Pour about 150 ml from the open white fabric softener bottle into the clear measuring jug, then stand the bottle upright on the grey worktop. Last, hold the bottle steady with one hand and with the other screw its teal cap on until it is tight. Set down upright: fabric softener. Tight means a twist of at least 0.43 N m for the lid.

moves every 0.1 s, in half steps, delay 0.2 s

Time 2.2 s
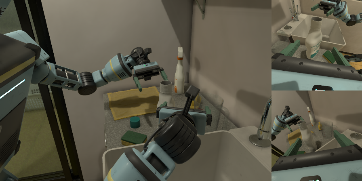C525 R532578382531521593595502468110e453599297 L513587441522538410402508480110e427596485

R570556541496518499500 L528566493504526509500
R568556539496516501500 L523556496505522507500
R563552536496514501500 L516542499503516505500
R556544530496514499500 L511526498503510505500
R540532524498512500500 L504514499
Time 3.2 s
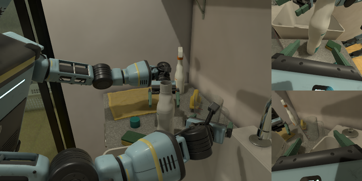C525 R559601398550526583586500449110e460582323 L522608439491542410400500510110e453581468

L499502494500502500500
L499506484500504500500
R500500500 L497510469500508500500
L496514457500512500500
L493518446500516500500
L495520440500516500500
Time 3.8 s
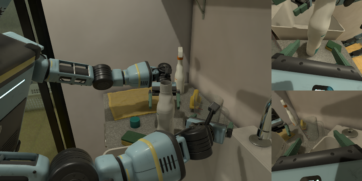C525 R559601398550526583586500448110e460581323 L522609436488543410401500513110e453582466

L494518442500516500500
L494516452500514500500
L496512467500510500500
L498508479
L500504490500502500500
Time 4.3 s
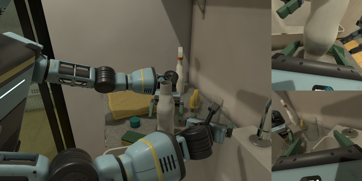C525 R559601398550526583586500448110e460582323 L520614421476542413404500527110e458581456

hold
hold
L500500500500500500496
hold
L500500500500500500496
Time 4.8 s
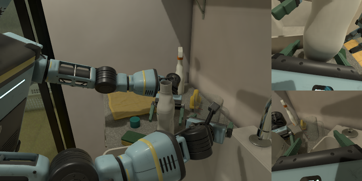C525 R559601398550526583586500448110e460582323 L520615418473542413404500529110e459580454

L500500500500500500496
hold
L500500500500500500496
hold
L500500500500500500496
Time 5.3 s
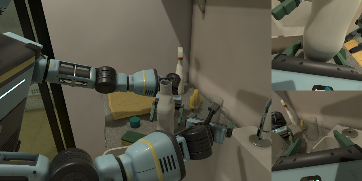C525 R559601398550526583586500448110e460582323 L520615418473542413404500529102e459580453

hold
L500500500500500500496
hold
L500500500500500500496
hold
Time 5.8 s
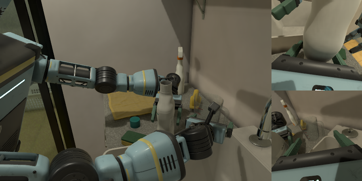C525 R559601398550526583586500448110e460582323 L520615418473542413404500529091e459580453

L500500500500500500496
hold
L500500500500500500496
hold
L500500500500500500496
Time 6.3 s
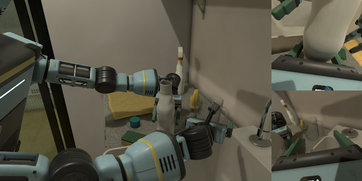C525 R559601398550526583586500448110e460582323 L520615418473542413404500529083e459580453

hold
L500500500500500500496
hold
L500500500500500500496
hold
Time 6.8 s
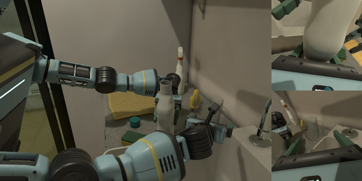C525 R559601398550526583586500448110e460582323 L520615418473542413404500529071e459580453

L500500500500500500496
hold
L500500500500500500496
hold
L500500500500500500496
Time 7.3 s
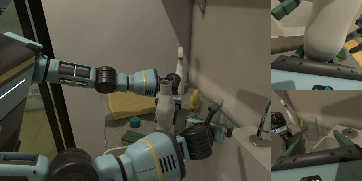C525 R559601398550526583586500448110e460582323 L520615418473542413404500529063e459580453

hold
L500500500500500500496
L500500500500500500505
hold
hold
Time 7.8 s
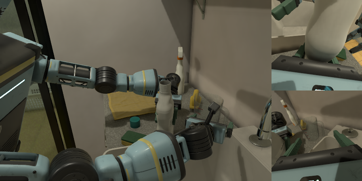C525 R559601398550526583586500448110e460582323 L520615418473542413404500529059e459580454

L500490500
L500478500
L502458500500498502500
L502444500499496504500
L504442501499490508500
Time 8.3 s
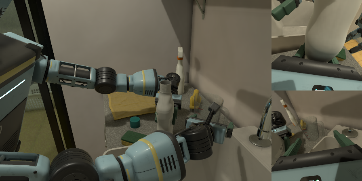C525 R559601398550526583586500448110e460582323 L520614418473543414404499529058e459581455

L506450501500484512500
L508466501501478516500e485520514
L508482501500474522500e484524511
L508488499500474524500
L510490502502472523500
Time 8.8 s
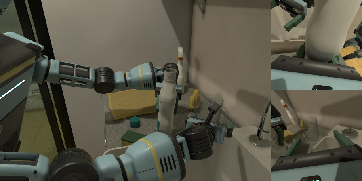C525 R559601398550526583586500448110e460581323 L521602418480542412402490517058e456584459

L510490502502472523500
L508492503500472524500
L508490501500472524500
L509492504502472523500
L509492504502472523500
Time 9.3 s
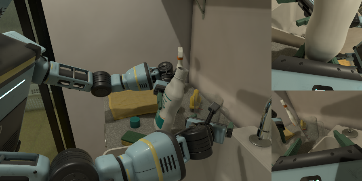C525 R559601398550526583586500448110e460582323 L524600418494541409406467491058e451589463

L508492503502472525500
L508490503502472525500
L508492503502472523500
L508494503502472523500
L508492503502472525500
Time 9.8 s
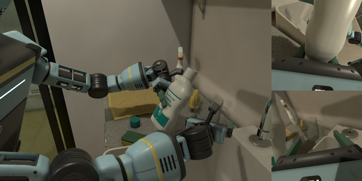C525 R559601398550526583586500448110e460582323 L527599419509544410422448466058e446593467

L508492503500476520500
L506492503501480516500
L504494503500486512500
L502494502499492508500
L500494502499496504500
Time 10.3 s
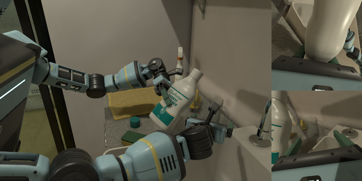C525 R559601398550526583586500448110e460582323 L529599420521549415444435448058e443594470

hold
hold
hold
hold
hold
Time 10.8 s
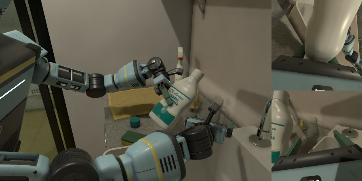C525 R559601398550526583586500448110e460582323 L529599420523550416449433446058e443594471

L498494500
hold
hold
L498498500494500511500
L498502500490500523500
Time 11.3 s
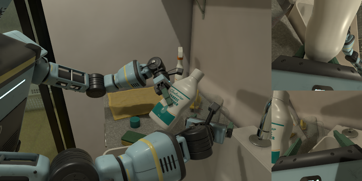C525 R559601398550526583586500448110e460582323 L529599420523550416449433446058e443594471

L500504500487500526500
L500504502489498525500
L498506500489500525500
L498506500490500523500
L498506500490500521500
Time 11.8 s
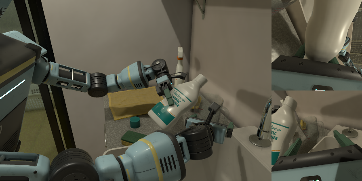C525 R559601398550526583586500448110e460582323 L529600420514547413463421451058e446592468

L498502500493500517500
L496498499493500515500
L494498499494500513500
L496496499494500511500
L496496499495500507500
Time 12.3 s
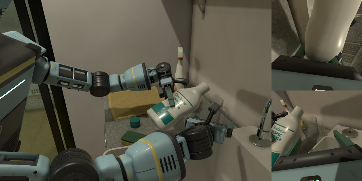C525 R559601398550526583586500448110e460582323 L529603420506542410479412458058e449590465

L498492500495500507500
L498490500497500508500
hold
hold
hold
